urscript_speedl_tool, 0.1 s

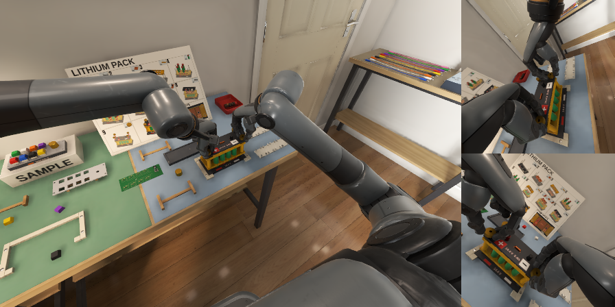R 41 401 461, -1 100 0, -61 0 79, 13, tips 17 32 123, 25 62 124, 6 60 124, -14 42 56. L -68 400 392, 1 100 1, -31 1 -95, 13, tips 16 -30 124, 25 -60 124, 6 -60 125, -14 -43 56. Base. Camera 505, 0 73 69, 100 0 0

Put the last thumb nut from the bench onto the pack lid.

speedl(in_tool([0.000, 0.000, 0.000, 0.00, 0.00, 0.00]), a=5) # right
rq_move(217) # right
set_thumb([-0.001, -0.018, 0.001]) # right
set_index([0.000, 0.011, 0.001]) # right
set_middle([0.000, 0.011, 0.000]) # right
set_ring([0.000, 0.000, 0.000]) # right
speedl(in_tool([0.000, 0.000, 0.000, 0.00, 0.00, 0.00]), a=5) # left
rq_move(217) # left
set_thumb([0.000, 0.021, -0.001]) # left
set_index([0.000, -0.021, 0.000]) # left
set_middle([0.000, -0.010, 0.000]) # left
set_ring([-0.001, 0.013, -0.001]) # left
set_base([0.000, 0.000, 0.00])
